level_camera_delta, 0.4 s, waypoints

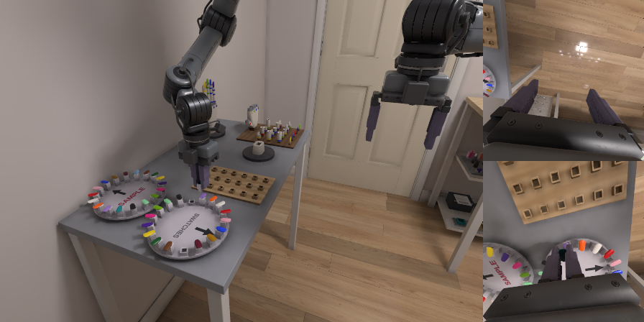R -118 396 622, 0 100 0, 89 0 -45, 13. L 308 212 488, 0 100 0, 92 0 -40, 94. Base. Camera 477, -1 47 88, 100 2 0

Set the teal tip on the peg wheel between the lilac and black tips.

R471504494500444500487 L500500500 B500500500
